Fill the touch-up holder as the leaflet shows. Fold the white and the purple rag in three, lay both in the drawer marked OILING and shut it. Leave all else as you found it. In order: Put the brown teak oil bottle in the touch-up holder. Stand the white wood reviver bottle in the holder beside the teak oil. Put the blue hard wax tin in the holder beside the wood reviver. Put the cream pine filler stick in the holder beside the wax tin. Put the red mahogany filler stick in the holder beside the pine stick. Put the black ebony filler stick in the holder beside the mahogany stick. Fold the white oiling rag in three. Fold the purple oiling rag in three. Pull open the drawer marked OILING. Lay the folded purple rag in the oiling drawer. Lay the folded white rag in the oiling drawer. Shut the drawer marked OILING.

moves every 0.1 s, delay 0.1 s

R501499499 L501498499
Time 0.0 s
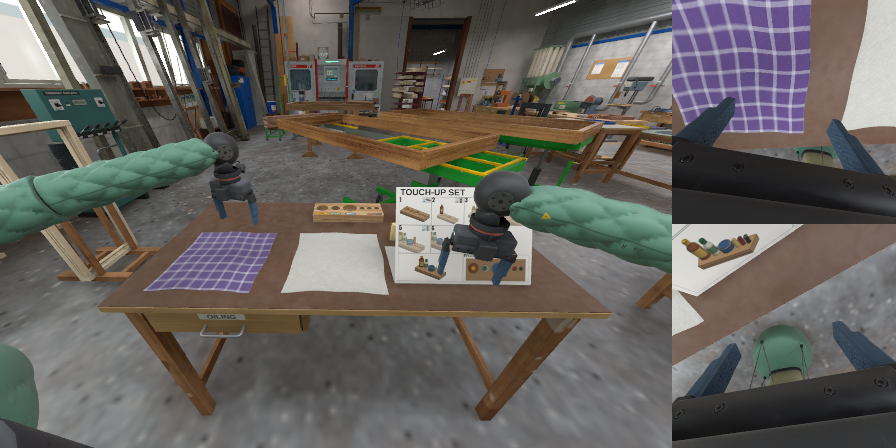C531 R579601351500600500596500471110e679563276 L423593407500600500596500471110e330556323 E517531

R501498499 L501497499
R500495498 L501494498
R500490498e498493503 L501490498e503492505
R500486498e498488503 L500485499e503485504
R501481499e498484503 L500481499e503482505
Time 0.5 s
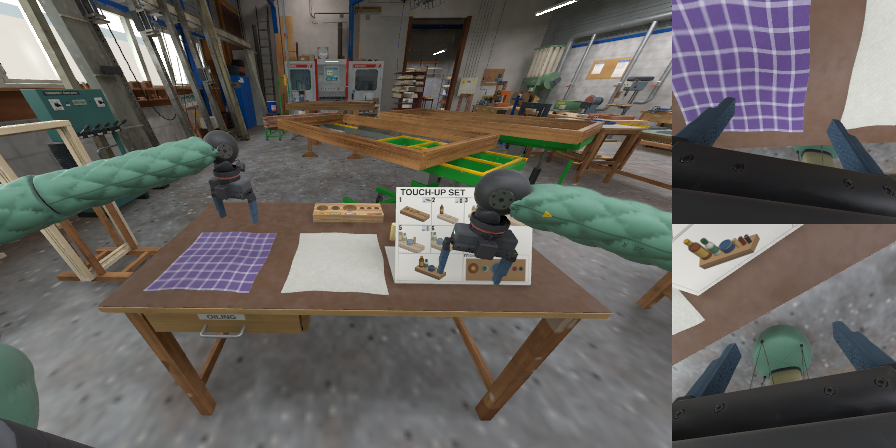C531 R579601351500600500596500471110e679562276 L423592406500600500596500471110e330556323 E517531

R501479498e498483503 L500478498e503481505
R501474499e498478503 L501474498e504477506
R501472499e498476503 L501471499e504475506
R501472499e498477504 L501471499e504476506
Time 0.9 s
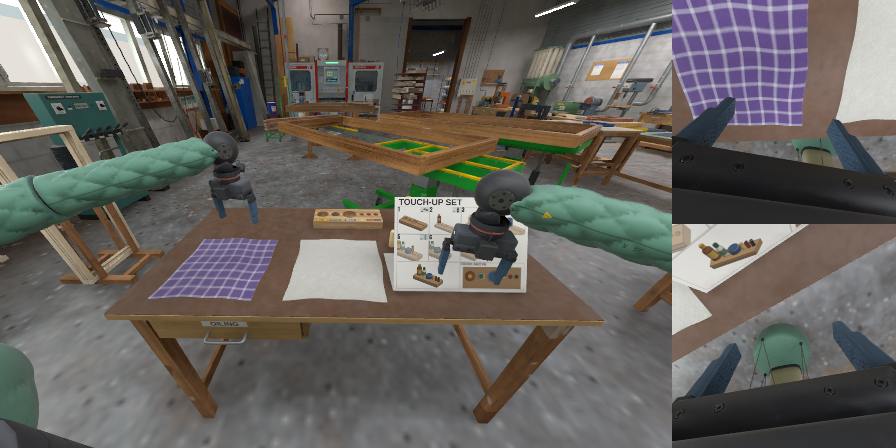C531 R579601351500600500596500471110e679563276 L423592406500600500596500471110e330556323 E517531

R500474499e498479504 L501474499e504478506
R500478498e498481504 L501477498e504480506
R501478499e498481503 L501477499e504480506
R501477499e498480503 L501476499e503478505
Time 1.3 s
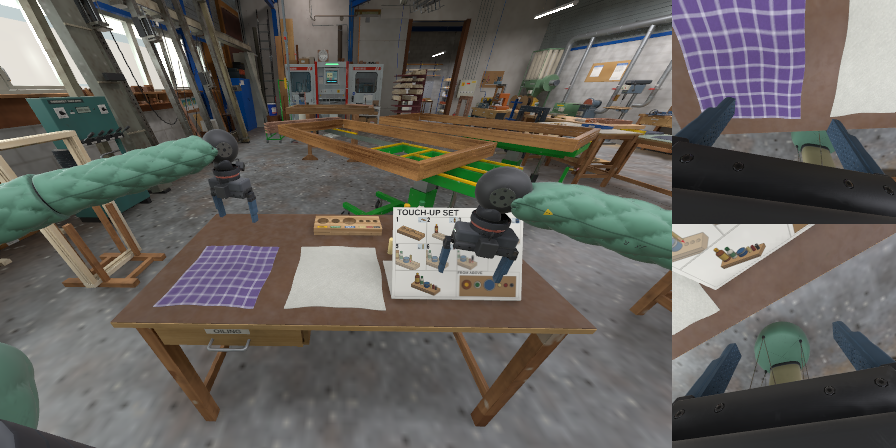C531 R579600351500600500596500471110e679562276 L423591406500600500596500471110e330556323 E517531

R501476498e498479503 L501476498e503477505
R500476498e498478503 L501475498e503477505
R500475498e498478503 L500475498e504477506
R501475499e498479504 L500474499e504477506
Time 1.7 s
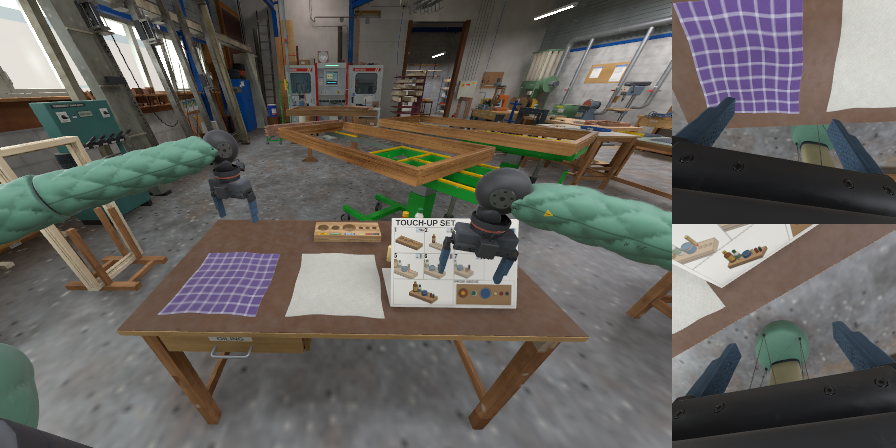C531 R579600351500600500596500471110e679562276 L423592406500600500596500471110e330556323 E517531

R501477499e498480503 L501476499e504478506
R501477499e498480503 L501476498e504478506
R501475498e498479504 L501475498e504477506
R501476498e498480504 L501476498e504478506
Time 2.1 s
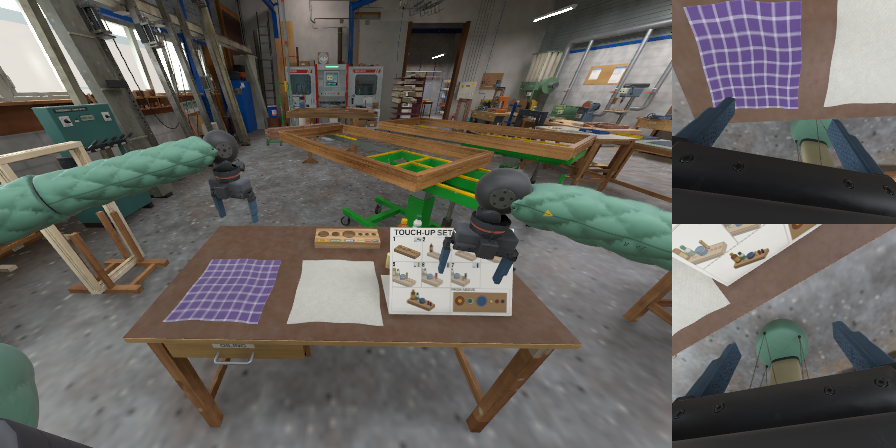C531 R579600351500600500596500471110e679562276 L423592406500600500596500471110e330556323 E517531

R500479498e498482504 L501478498e504480506
R500478499e498482504 L501477499e504480506
R501480499e498483504 L501479499e503481506
R501477499e498480503 L501476499e504479506
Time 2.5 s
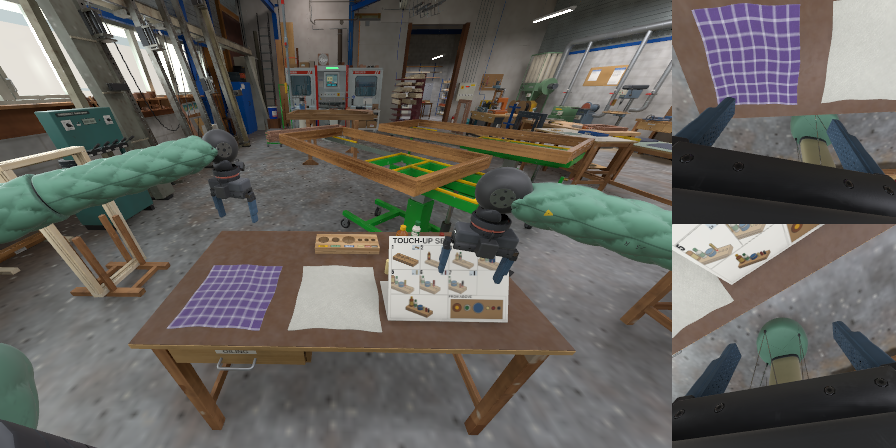C531 R579599351500600500596500471110e679562276 L423591406500600500596500471110e330556323 E517531

R501477498e498479503 L501476498e504478506
R500475498e498478504 L501475498e504477506
R501477498e498480504 L500476498e504478506
R501477499e498480504 L500476499e504479506
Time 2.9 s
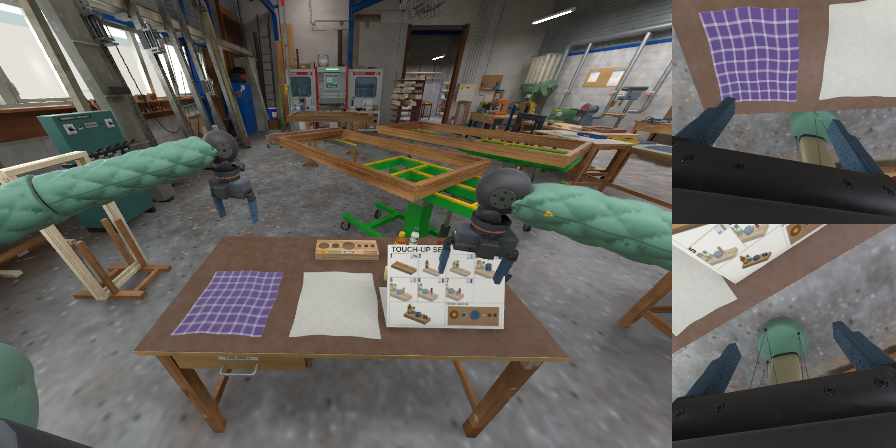C531 R579600351500600500596500471110e679561275 L423592406500600500596500471110e330555323 E517531

R501480499e498483504 L501479498e504481506
R500482498e498486504 L501481498e504483506
R501482498e498486504 L501481499e504483507
R501480498e498483504 L501479499e504480507
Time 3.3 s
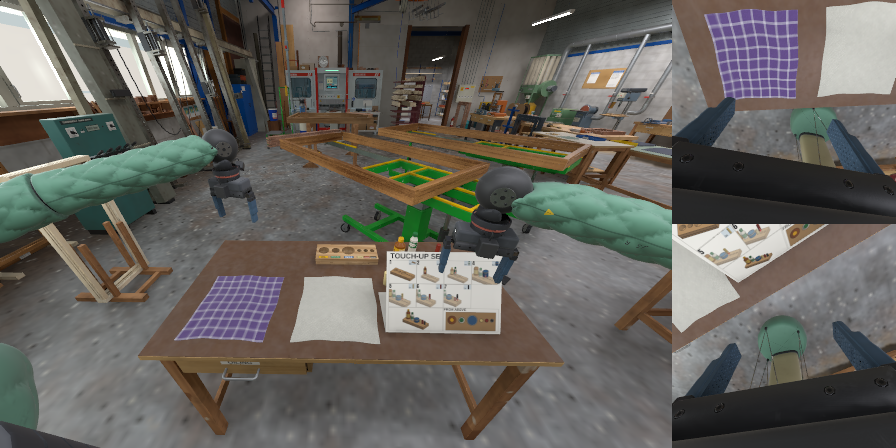C531 R579599351500600500596500471110e679562276 L423591406500600500596500471110e330555323 E517531

R501479498e498480504 L501479498e504478506
R500481498e498482504 L501481497e504481506
R501486498e498487504 L501485498e503484506
R501489499e499490504 L501488499e504490507
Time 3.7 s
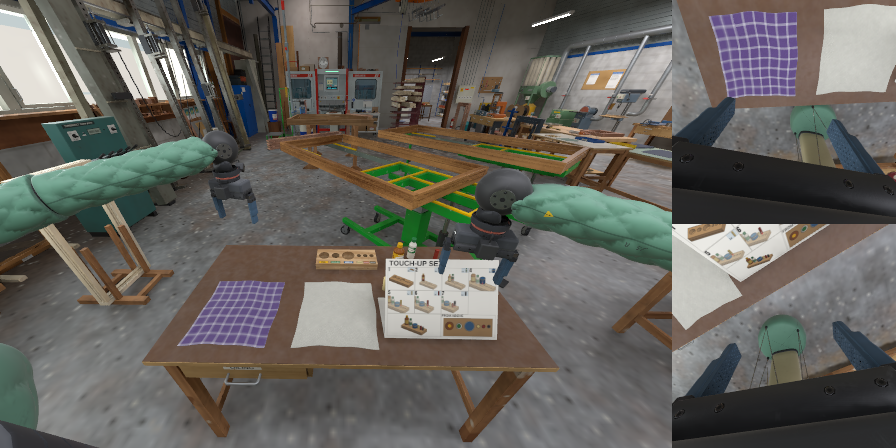C531 R579600351500600500596500471110e679561275 L423592406500600500596500471110e329555322 E517531

Re498497504 Le504494506
hold
hold
hold
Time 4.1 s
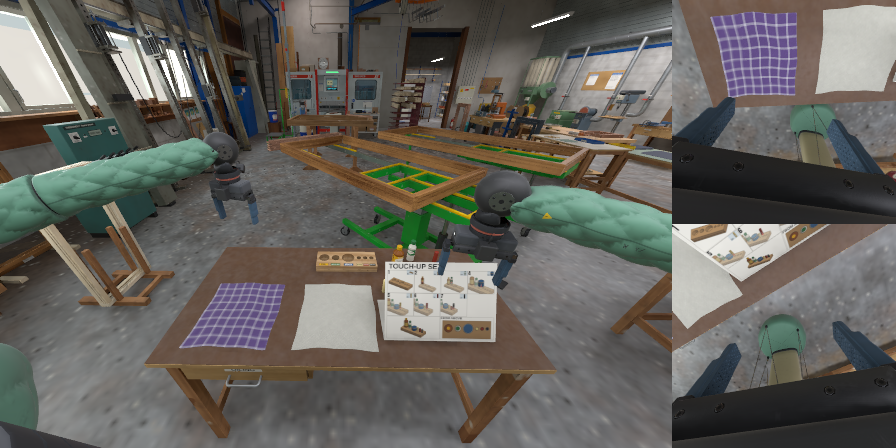C531 R579601351500600500596500471110e679562275 L423593406500600500596500471110e330555322 E517531

hold
E496504
E478523
E452551
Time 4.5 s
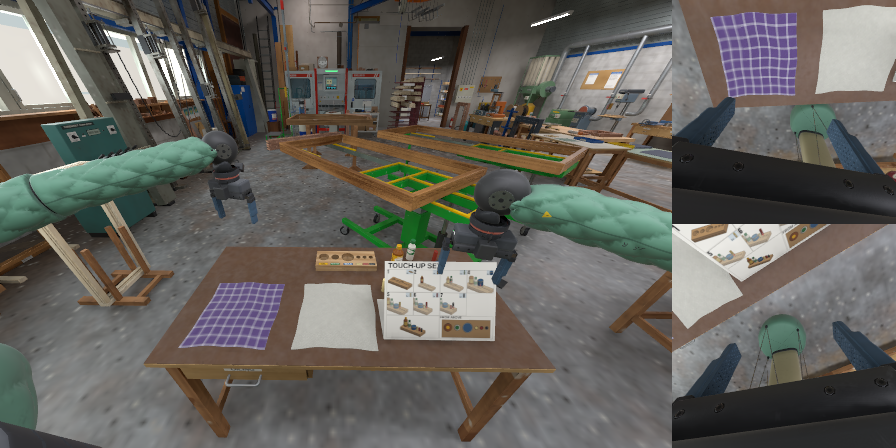C532 R579601351500600500596500472110e679562277 L422592406500600500596500472110e329555321 E516531

E430575
E427578
E445558
hold
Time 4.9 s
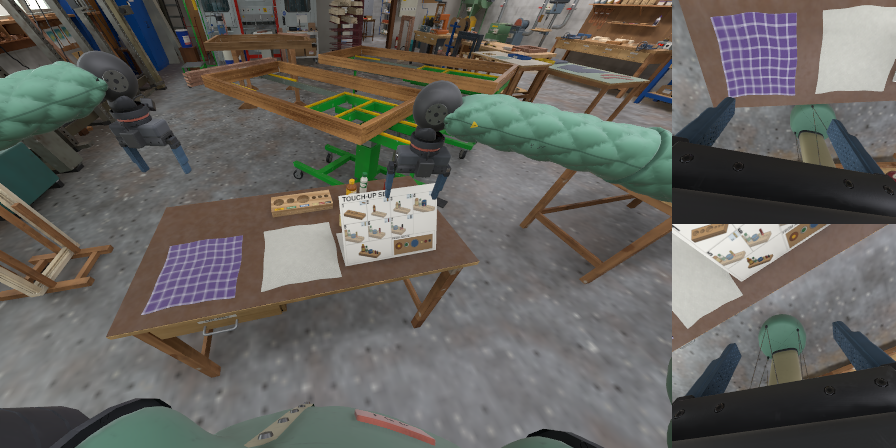C545 R549596368500600500600500494110e664557317 L384588385500600500600500494110e313550282 E503545

hold
hold
hold
hold
hold
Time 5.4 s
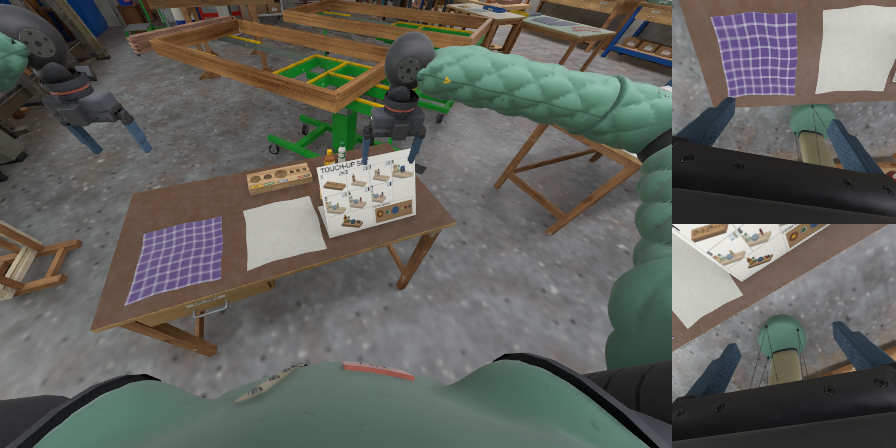C552 R534594373500600500600500505110e654555336 L368585373500600500600500505110e308548262 E497552

hold
B502500498
B505500493
B510500488
B515499482
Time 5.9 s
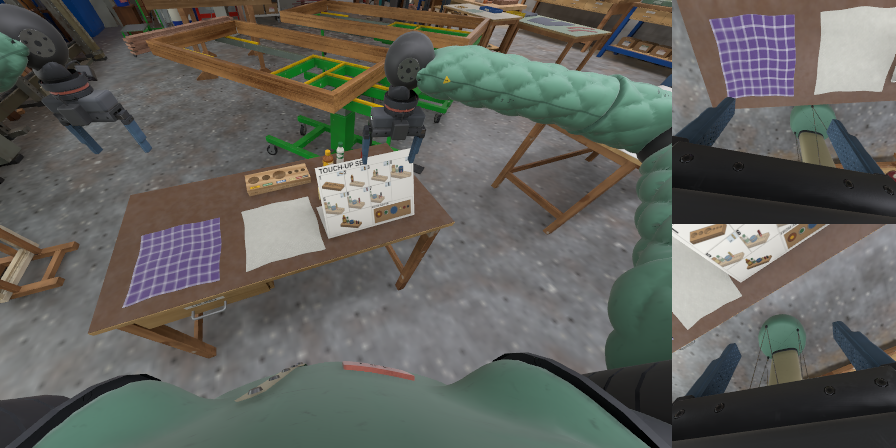C552 R534594373500600500600500505110e654555336 L368585373500600500600500505110e308548263 E497552

B519499477
B523499471
L502498499 B527499468
L501497497 B530498464
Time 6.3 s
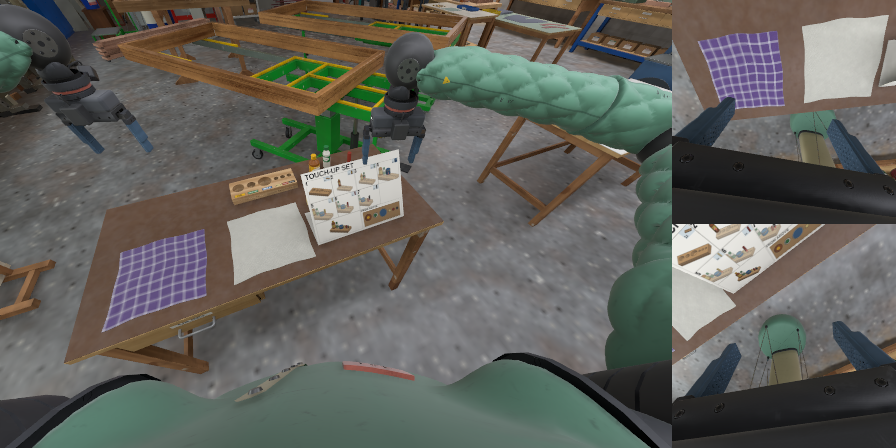C552 R534594374500600500600500505110e654555336 L369586374500600500600500505110e309548264 E497552

B532498461
B534497457
B535497456
B535498456
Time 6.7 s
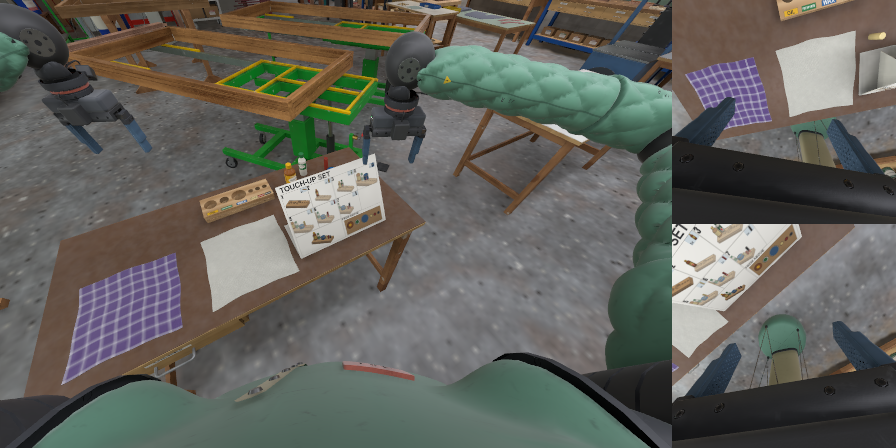C552 R534594373500600500600500505110e652555336 L369585373500600500600500505110e308548258 E497552

B534498458
B534498458
B532498461
B530498463
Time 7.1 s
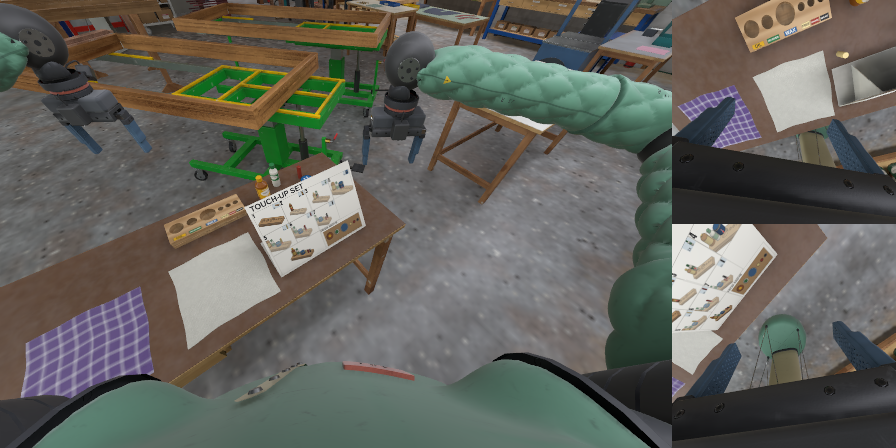C552 R534594373500600500600500505110e652555336 L368585372500600500600500505110e308548257 E497552

B527498467
B524499470
B519499476
B515499482
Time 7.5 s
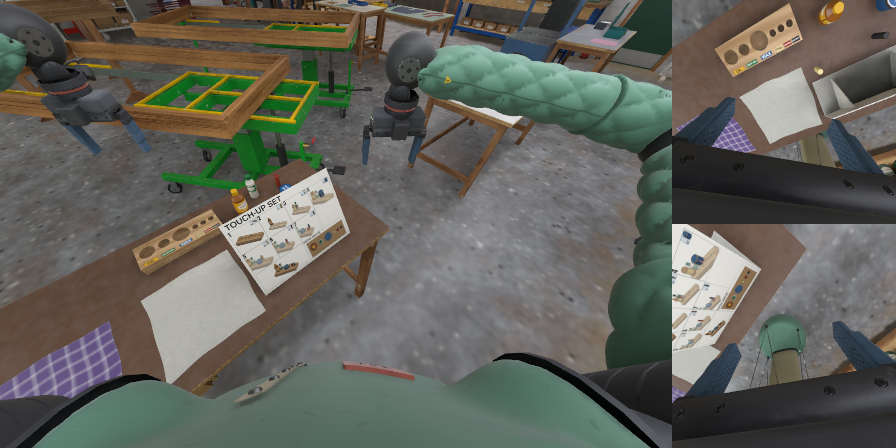C552 R534594373500600500600500505110e652555335 L368585372500600500600500505110e308548258 E497552

B510499487
B506500493
hold
hold
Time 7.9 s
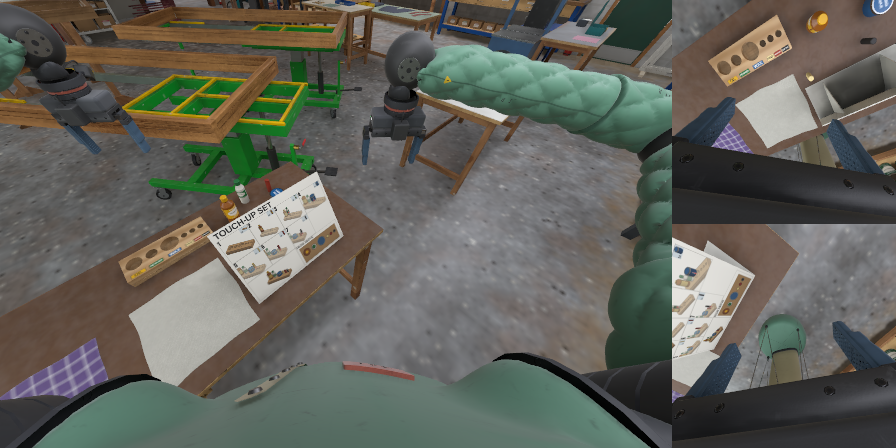C552 R534594372500600500600500505110e653555335 L368585372500600500600500505110e308548260 E497552

hold
hold
hold
L505508505500500500460
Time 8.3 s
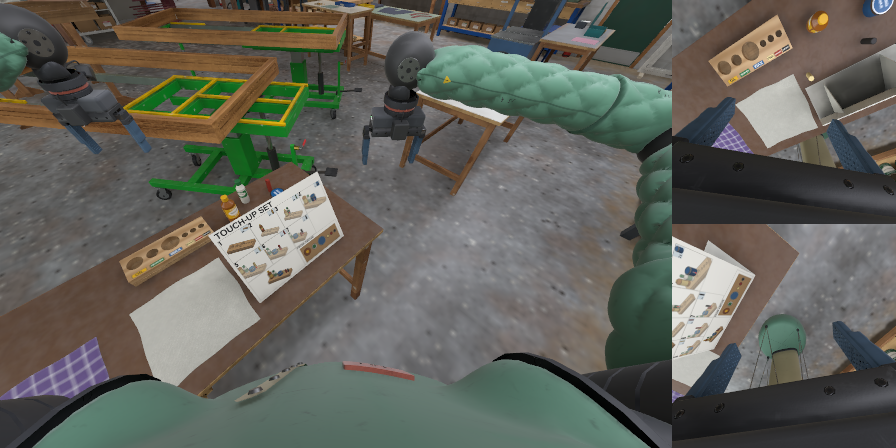C552 R534594373500600500600500505110e654555336 L368585373500600500600500505110e308548262 E497552

L507520511500500500460
L510534519500500500460
L511542524500500500460
L513547527500500500472
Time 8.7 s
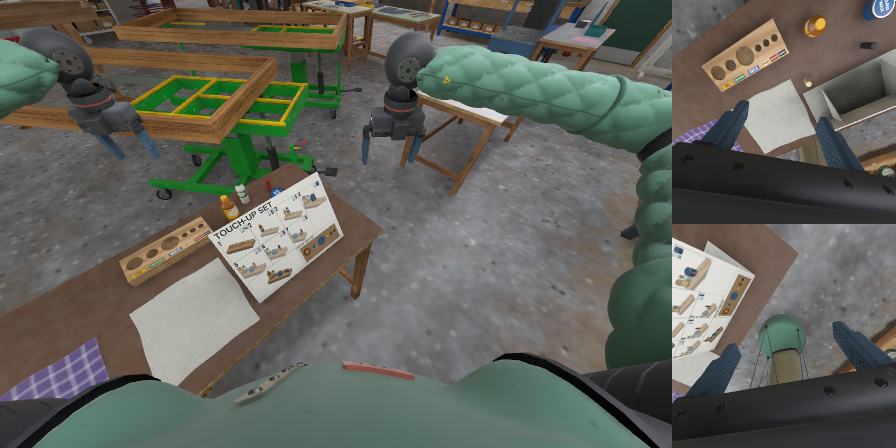C552 R534594373500600500600500505110e653555336 L371596379500600499600500505069e309550267 E497552

L514549528e511511536
L515548527e513509537
L514548527501500501500
L514547526
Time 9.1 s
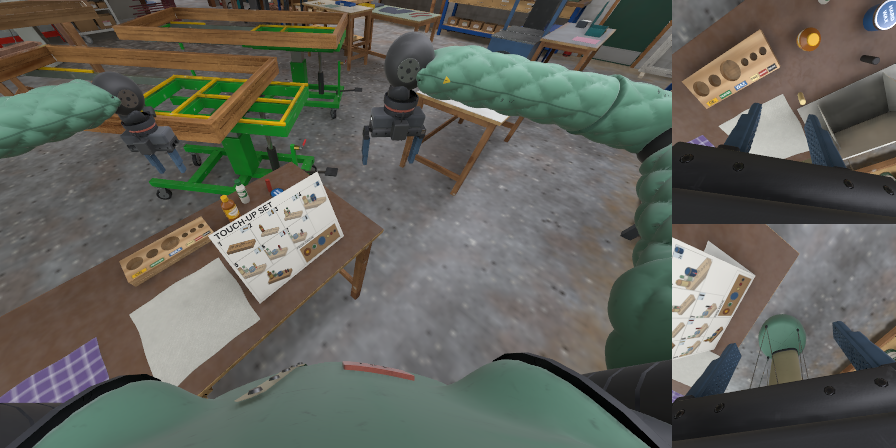C552 R534594373500600500600500505110e654555335 L376617390500600499600500505052e313554278 E497552

L514548527
L513548528
L513548528e521517539
L514548527
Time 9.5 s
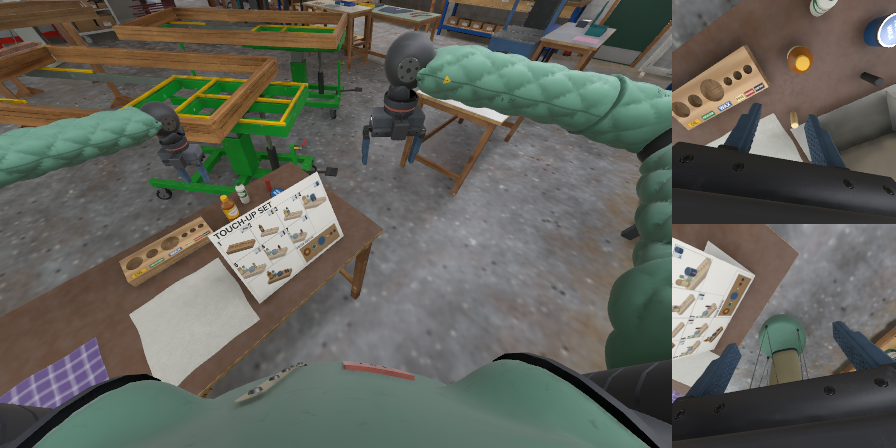C552 R534594373500600500600500505110e653555335 L381638402500600499600500505052e319561291 E497552

L513544526
L511538519
L506527511
L503514503
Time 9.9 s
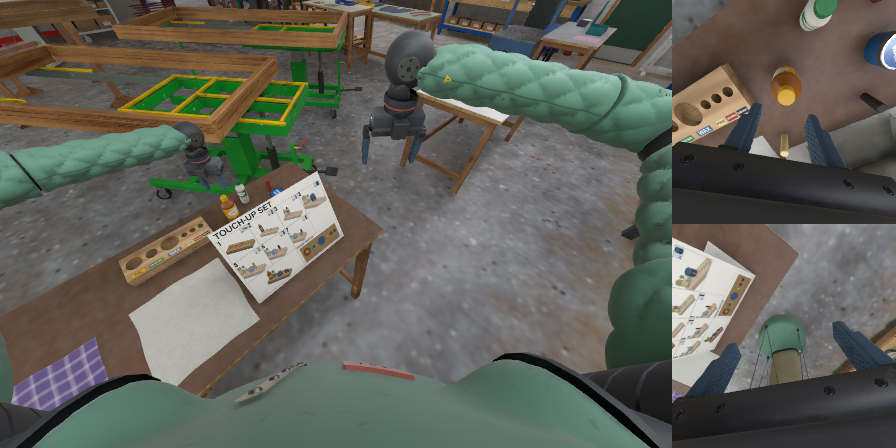C552 R534594373500600500600500505110e653555335 L386655411500600499600500505052e326567302 E497552

hold
hold
hold
hold
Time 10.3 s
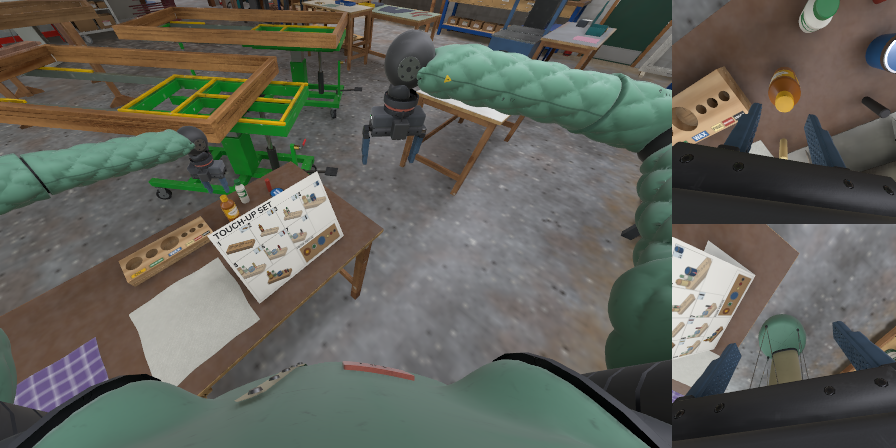C552 R534593372500600500600500505110e653555335 L386658412500600500600500505052e327569304 E497552

hold
L502498500
L502496499
hold
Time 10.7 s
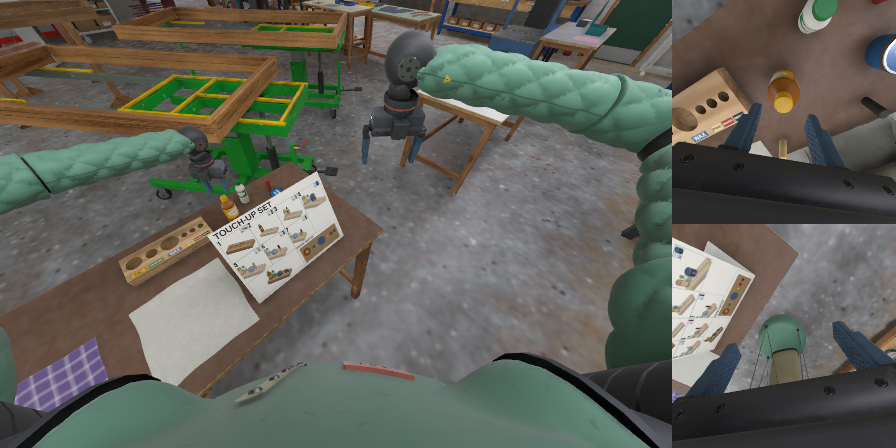C552 R534593373500600500600500505110e653555335 L386658412500600500600500505052e327569304 E497552

hold
hold
hold
L501507499
L501515500e509506512
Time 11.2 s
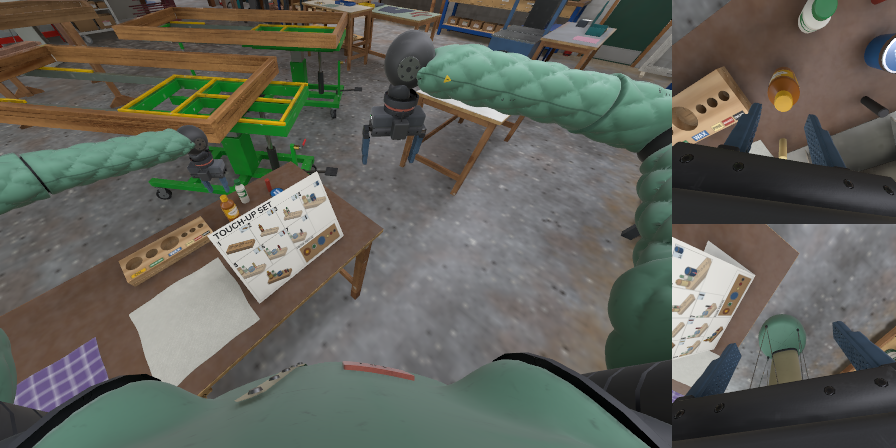C552 R534593373500600500600500505110e653555335 L386657412500600500600500505052e327569304 E497552

L501521500
L501521500
L501522498
L501517498
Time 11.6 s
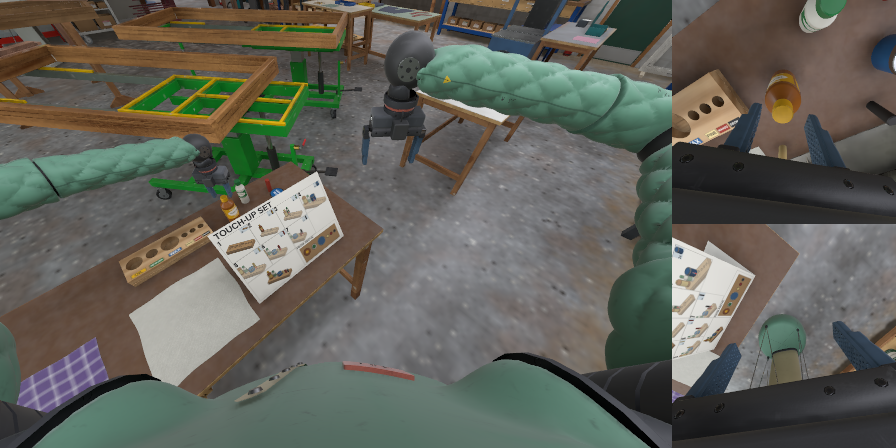C552 R534594373500600500600500505110e653555335 L386666413500600500600500505052e328572306 E497552

L501510498
hold
hold
L501497499500500500469
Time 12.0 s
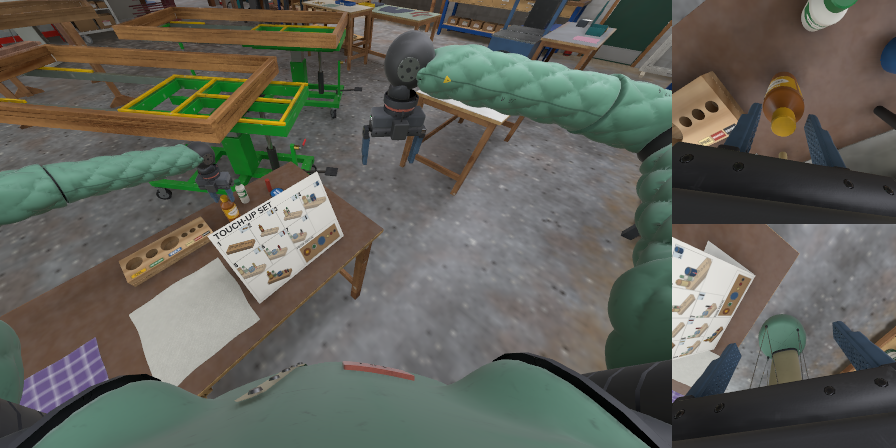C552 R534594373500600500600500505110e653555335 L386671412500600500600500505052e329574306 E497552

hold
hold
hold
L501497499
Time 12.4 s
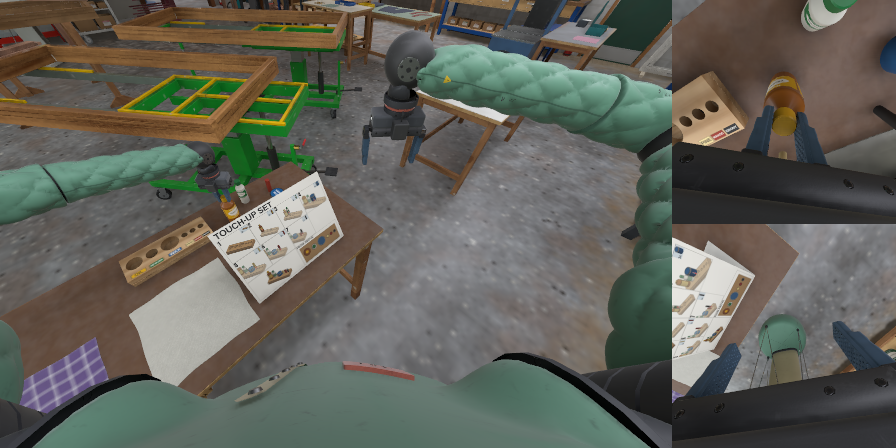C552 R534594373500600500600500505110e653555335 L386671413500600500600500505025e329574306 E497552

L501488499
L501477498501500500495
L497464495
L490459490e494484495
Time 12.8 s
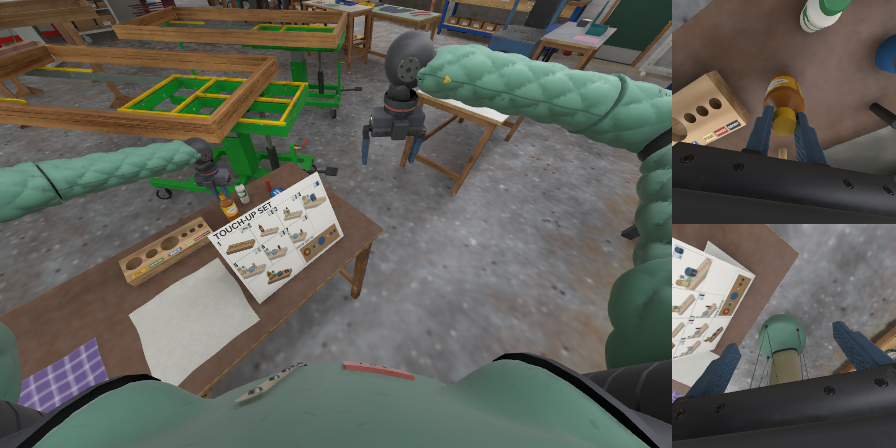C552 R534594372500600500600500505110e653555335 L386666412500600500600500505025e328573305 E497552

L479465481
L469475474
L461487467
L459494466
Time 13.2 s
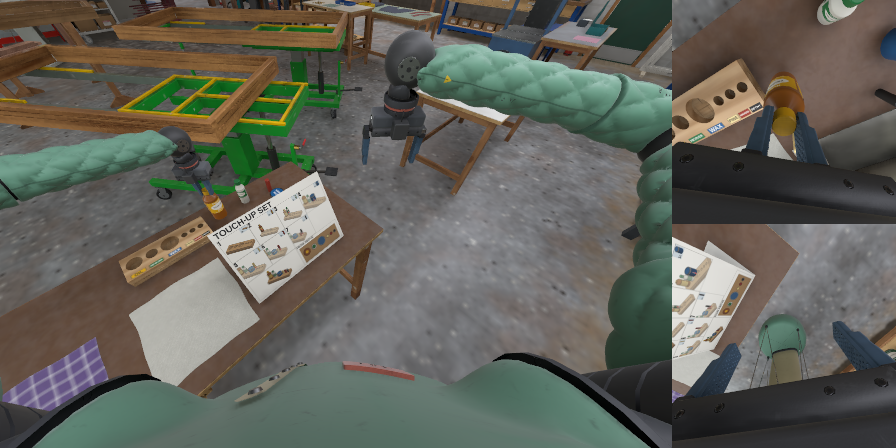C552 R534593372500600500600500505110e653555335 L376654404500600500600500505025e321566295 E497552

L458498465
L459498465
L458498463e487495466
L459498464e489494468
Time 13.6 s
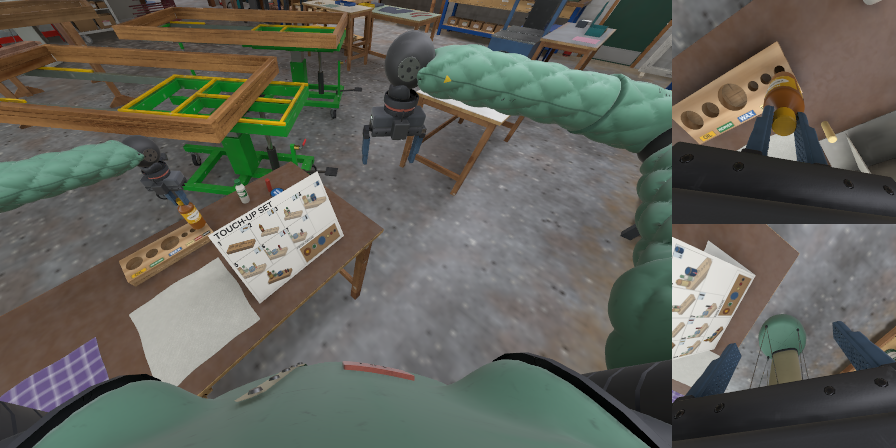C552 R534594373500600500600500505110e654555335 L358654390500600501600500505025e313564277 E497552

L458497464e490495467
L458497464e491494467
L457497464
L458497465
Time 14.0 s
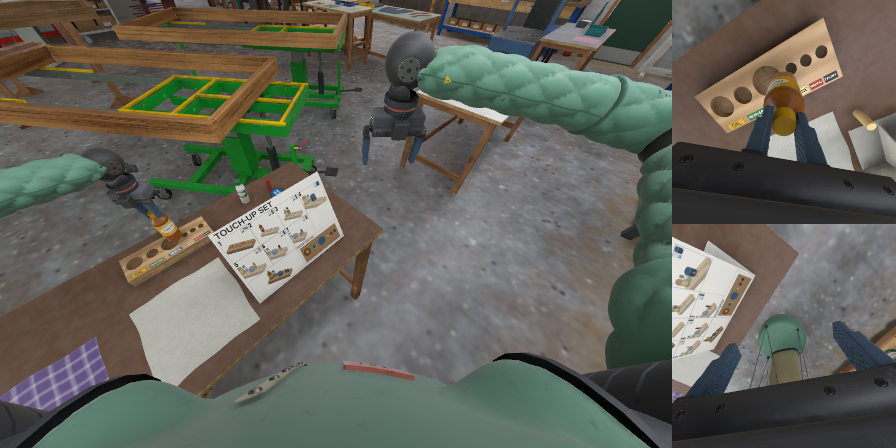C552 R534594373500600500600500505110e654555335 L340654376500600501600500505025e308561260 E497552

L458498464499500501500
L458497464
L459497465
L461498467
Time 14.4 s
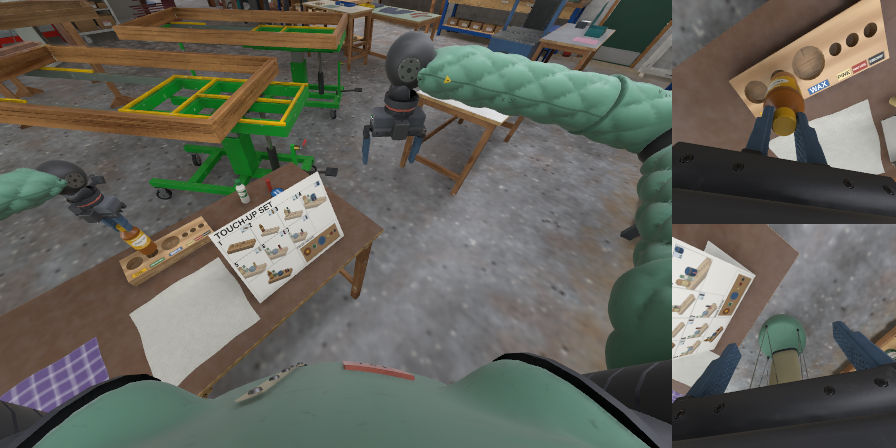C552 R534594373500600500600500505110e654555336 L322654361500600500600500505025e305559243 E497552

L472504475
L485510486
L495508494
hold
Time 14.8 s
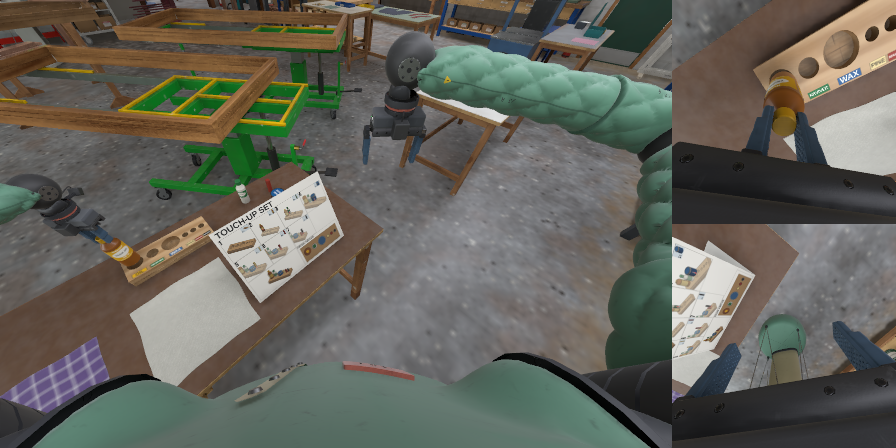C552 R534594374500600500600500505110e654555336 L312656353500600500600500505025e305557234 E497552

hold
L501497499
hold
L501502499
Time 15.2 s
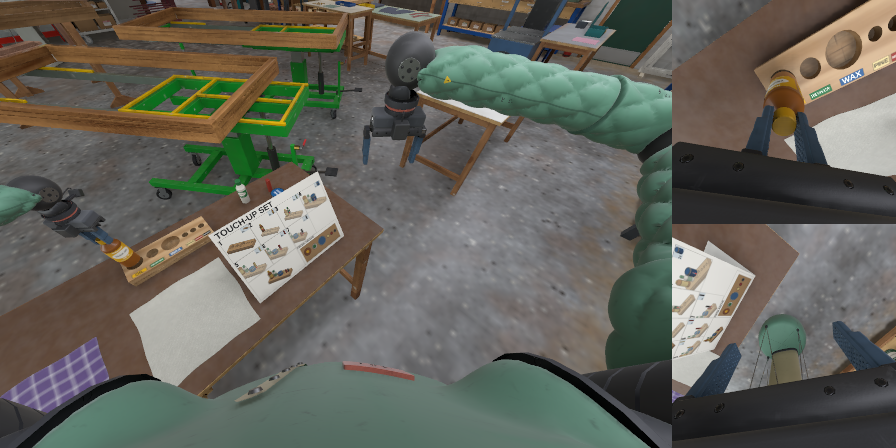C552 R534594373500600500600500505110e654555335 L311657353500600500600500505025e305557233 E497552

L501508500
L502512501
L501512500
L501513499
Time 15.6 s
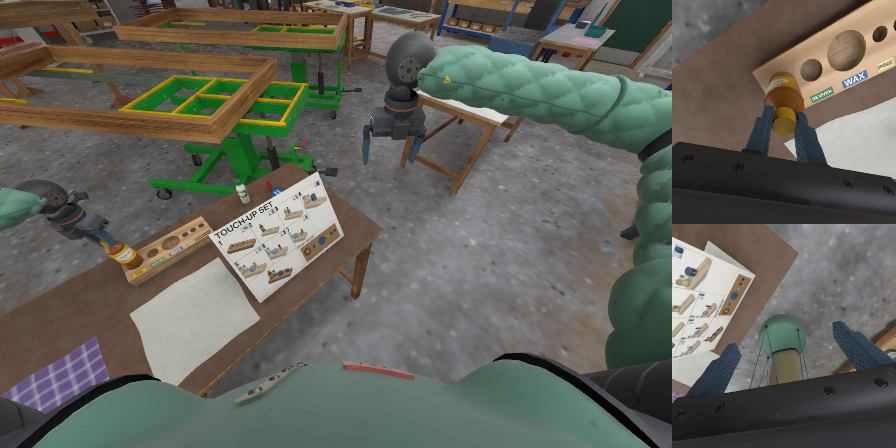C552 R534594374500600500600500505110e654555336 L311662353499600499600501505025e305558236 E497552

L502515499
L502509499
hold
hold
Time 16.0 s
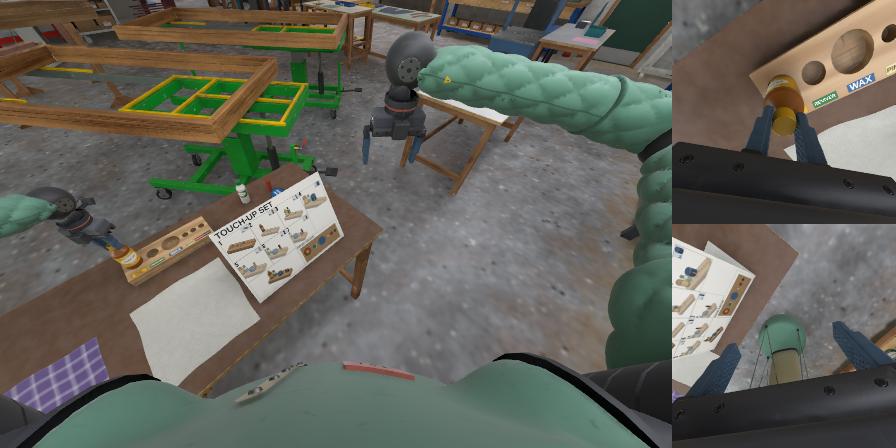C552 R534594373500600500600500505110e654555336 L312667353500600500600500505025e305559237 E497552

L501498499500500500519
hold
hold
hold
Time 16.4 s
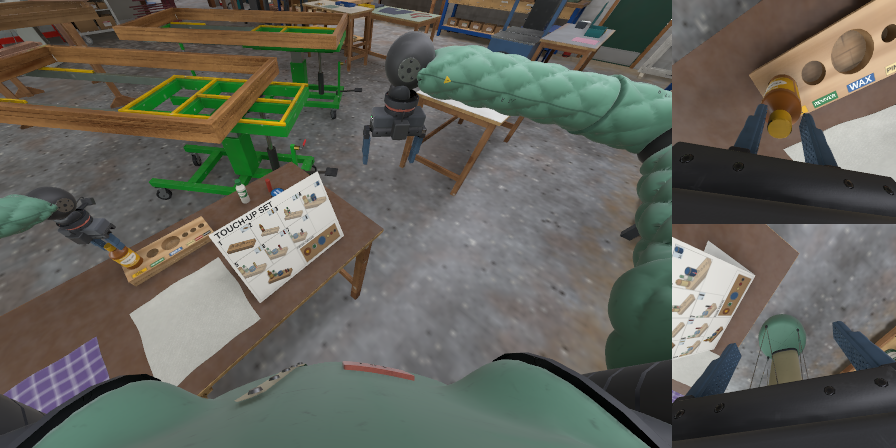C552 R534594374500600500600500505110e654555336 L311667353500600500600500505044e305559238 E497552

L501497499
L501488499
L502478500501500500508
L507470505
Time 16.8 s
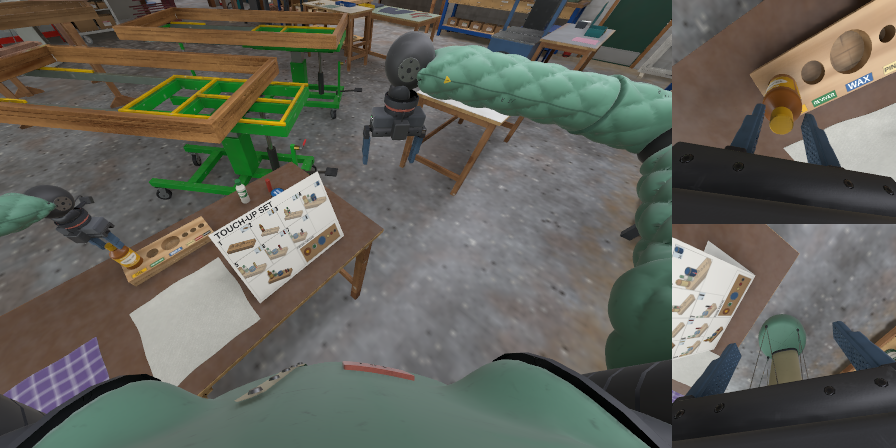C552 R534594373500600500600500505110e654555336 L311665353500600500600500505052e305559237 E497552

L514470513500501500500
L525479526500502500500
L534491537500502500500
L537498541500502500500e505507552
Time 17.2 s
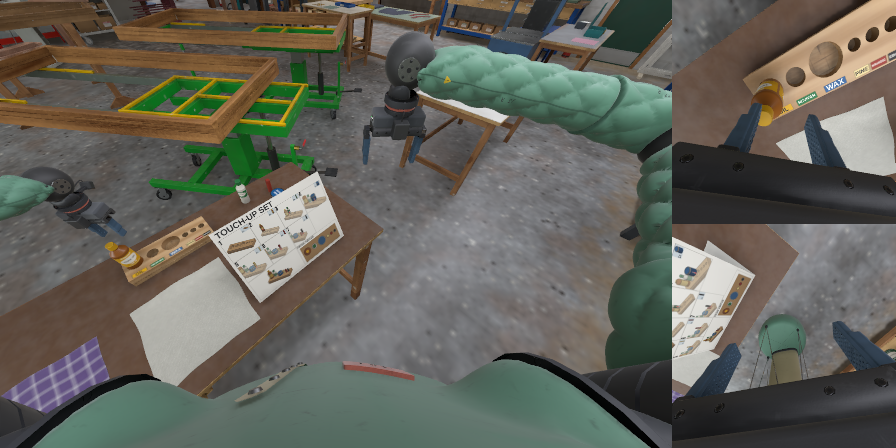C552 R534594374500600500600500505110e654555336 L318655362500600500600500503052e305558240 E497552

L538499541500503500500e508507553
L537496541500503500500
L539498540500503500500
L538498540500503500500
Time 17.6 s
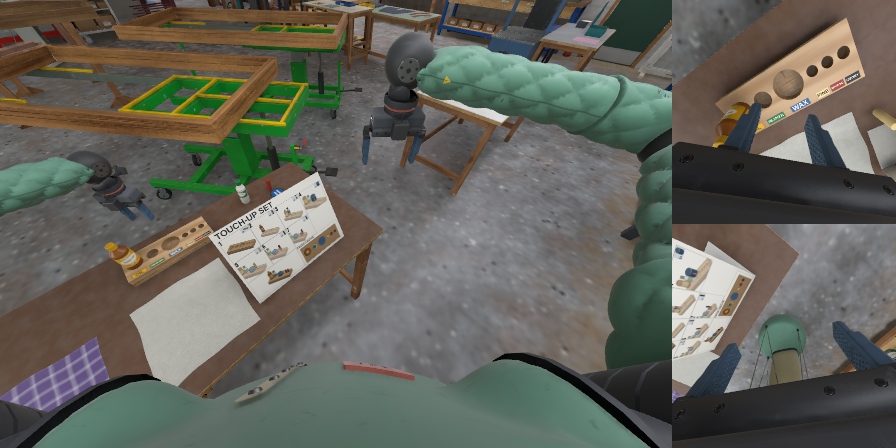C552 R534594373500600500600500505110e654555335 L333656378500600500600500499052e307561257 E497552

L538497540500503500500
L537498540501502500500e518506554
L538499540501502500500e520506553
L538497541501503500500
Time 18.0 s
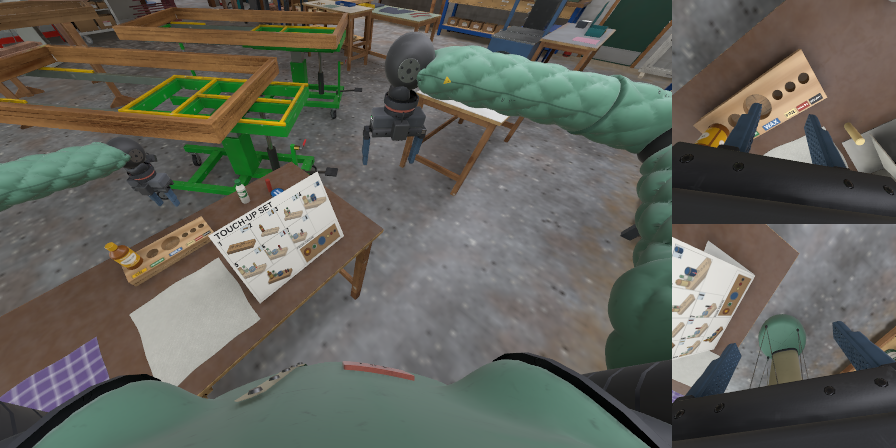C552 R534594373500600500600500505110e654555335 L347656393500600500600500496052e313564276 E497552

L538498541500503500500
L537498540500503500500
L538498540500503500500
L537498540e532508551
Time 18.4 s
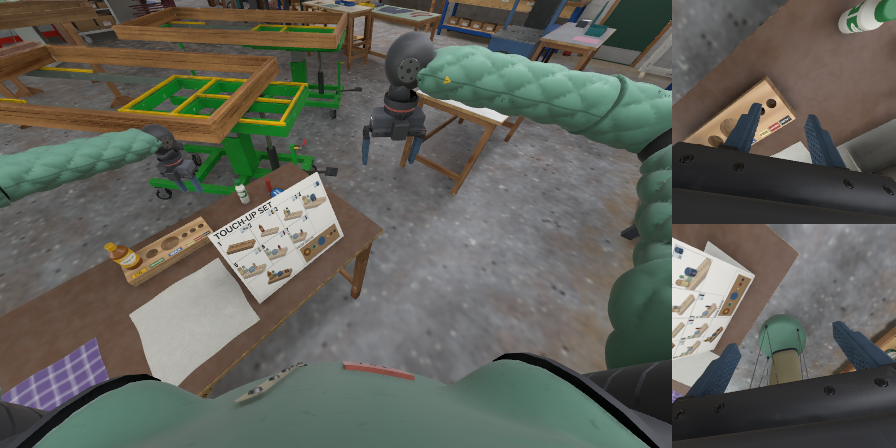C552 R534594373500600500600500505110e654555335 L362656410500600500600500492052e321567294 E497552

L538498540501502501500e534506550
L537497540501503501500e537505551
L538498540501503500500
L534502537501503500500
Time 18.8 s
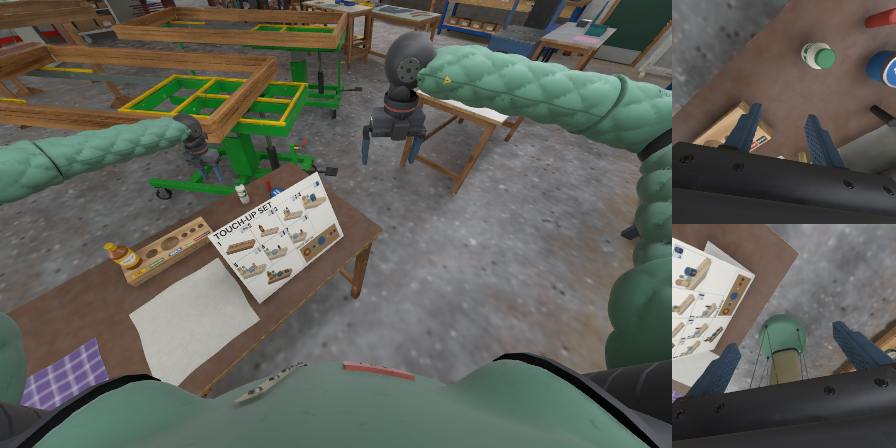C552 R534594373500600500600500505110e653555335 L377656427500600500599500488052e332568312 E497552

L531508532
L520515520500501500500
L510518509
L502512501
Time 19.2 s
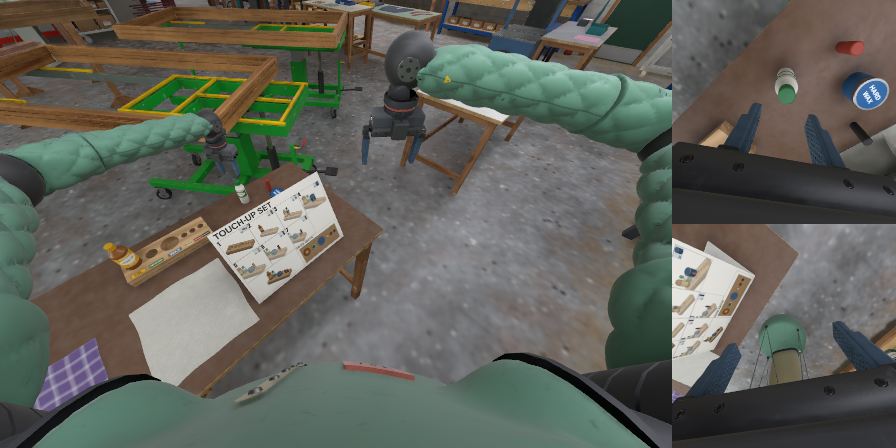C552 R534594372500600500600500505110e653555334 L389660441500600499599500485052e344572324 E497552

hold
L500498498
hold
hold
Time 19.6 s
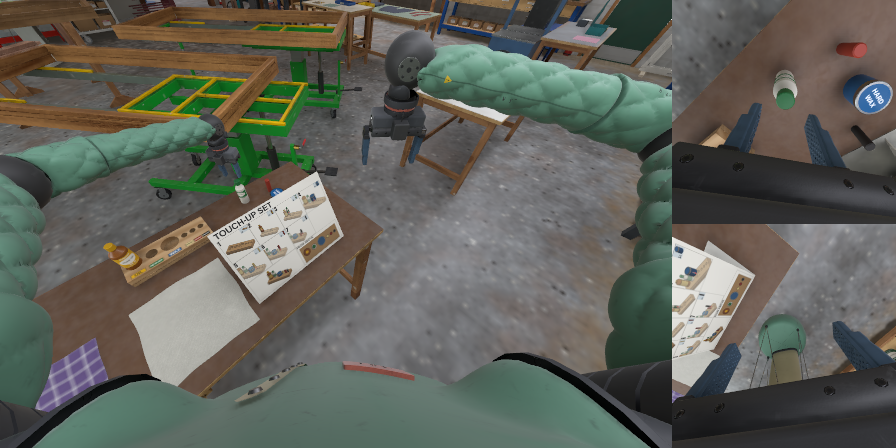C552 R534594372500600500600500505110e653555335 L389663441500600500599500485052e345573325 E497552

hold
L502506501
L502514503e516511512
L503520502e518512514
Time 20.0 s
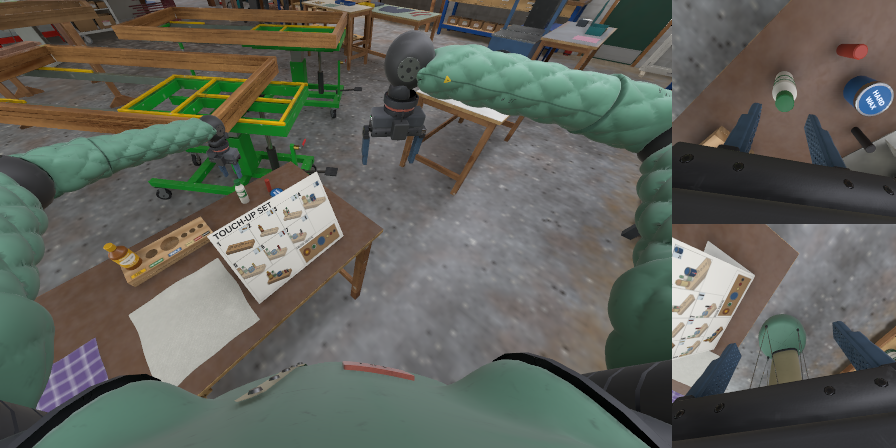C552 R534594372500600500600500505110e653555335 L389665442500600500599500485052e346574326 E497552

L502522501
L501521500
L501518499
L500509499
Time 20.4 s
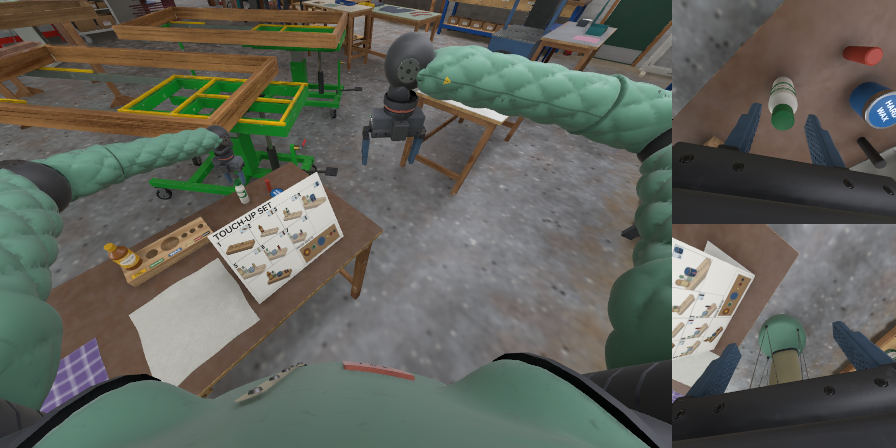C552 R534594372500600500600500505110e653555335 L390675443500600500599500485052e349578328 E497552

hold
hold
L501498499500501500469
L501498499
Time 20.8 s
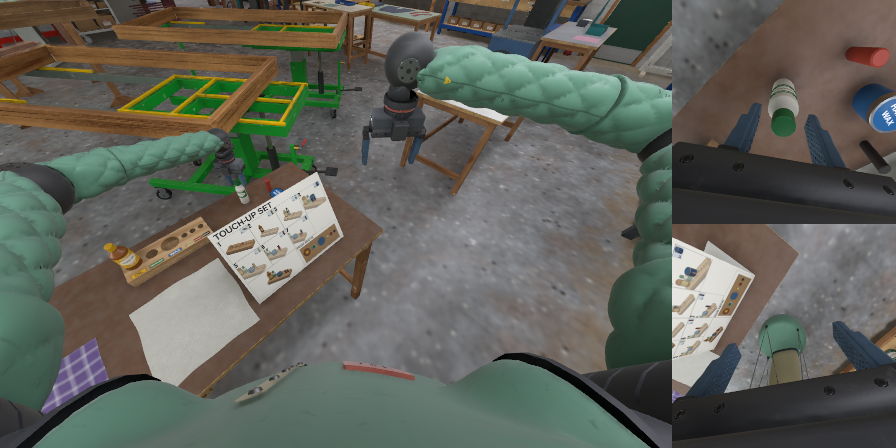C552 R534594372500600500600500505110e653555335 L390676443500600500599500485052e349580328 E497552

hold
hold
hold
hold
hold
